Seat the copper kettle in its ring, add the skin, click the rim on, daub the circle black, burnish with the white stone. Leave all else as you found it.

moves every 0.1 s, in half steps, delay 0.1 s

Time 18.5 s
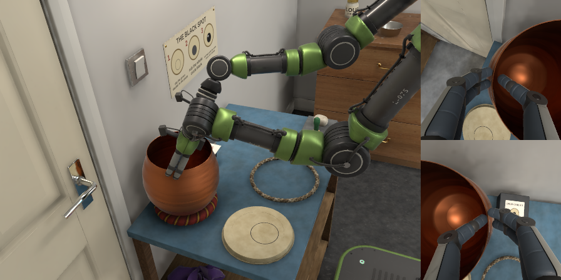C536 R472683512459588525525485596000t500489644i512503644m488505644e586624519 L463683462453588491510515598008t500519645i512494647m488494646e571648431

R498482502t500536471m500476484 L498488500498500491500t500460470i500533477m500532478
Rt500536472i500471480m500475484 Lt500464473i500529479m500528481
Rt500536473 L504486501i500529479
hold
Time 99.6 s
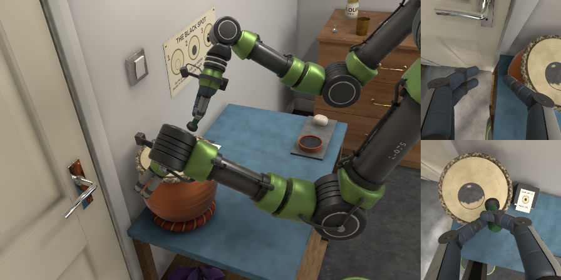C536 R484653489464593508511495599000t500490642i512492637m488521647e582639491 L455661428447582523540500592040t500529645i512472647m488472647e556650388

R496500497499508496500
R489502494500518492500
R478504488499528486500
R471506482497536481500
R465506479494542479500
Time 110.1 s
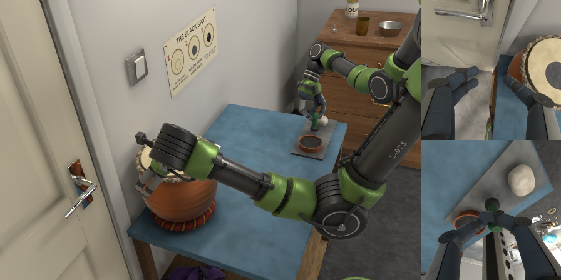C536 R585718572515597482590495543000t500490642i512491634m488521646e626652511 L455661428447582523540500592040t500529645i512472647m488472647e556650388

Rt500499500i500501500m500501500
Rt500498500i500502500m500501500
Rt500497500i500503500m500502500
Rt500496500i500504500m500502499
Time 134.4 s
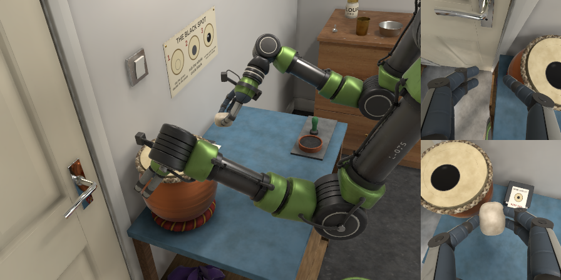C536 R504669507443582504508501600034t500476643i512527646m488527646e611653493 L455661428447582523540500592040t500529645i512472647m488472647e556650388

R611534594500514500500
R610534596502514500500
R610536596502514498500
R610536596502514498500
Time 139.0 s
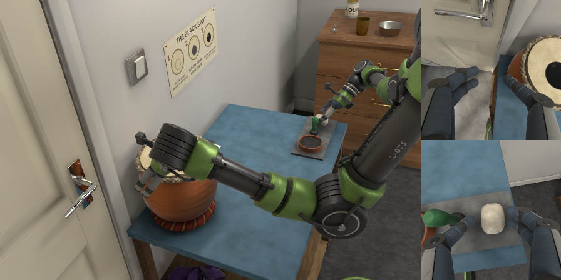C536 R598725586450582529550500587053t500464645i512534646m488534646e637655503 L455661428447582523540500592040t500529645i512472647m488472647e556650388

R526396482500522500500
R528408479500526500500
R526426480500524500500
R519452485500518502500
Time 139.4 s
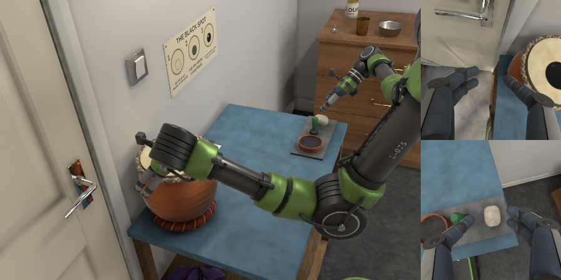C536 R601709585454582533558500581053t500464645i512534646m488534646e638656495 L455661428447582523540500592040t500529645i512472647m488472647e556650388

hold
hold
hold
R502498500500500500500
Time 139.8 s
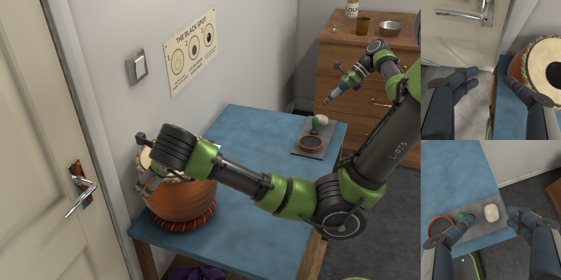C536 R604704583456582537564500577053t500464645i512534646m488534646e638657490 L455661428447582523540500592040t500529645i512472647m488472647e556650388

hold
hold
R500498498
hold
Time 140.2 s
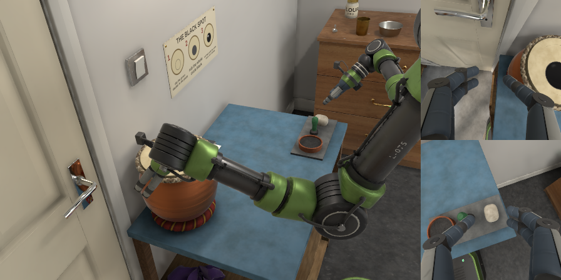C536 R604704583456582536564500577053t500464645i512534646m488534646e638657490 L455661428447582523540500592040t500529645i512472647m488472647e556650388

hold
hold
hold
hold
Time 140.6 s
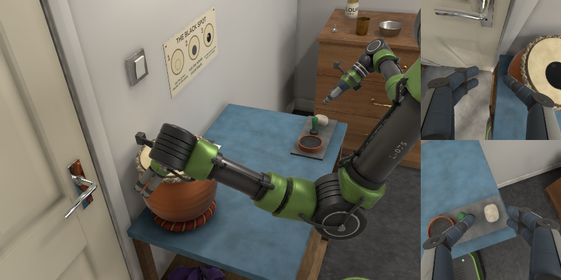C536 R604703583456582536564500577053t500464645i512534646m488534646e638657490 L455661428447582523540500592040t500529645i512472647m488472647e556650388

done
